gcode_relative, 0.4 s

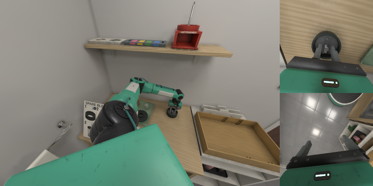R 442 -371 218, 0 0 -100, 0 100 0, 110. L 596 514 45, -1 1 -100, -78 62 1, 30. Base. Head 68 39. Camera 87 80 748, 28 72 -63, 93 -37 0

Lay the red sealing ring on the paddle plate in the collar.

T2 G91 G1 X-15.6 Y14.2 Z37.2 A0.0 B0.0 C0.5 S30.3
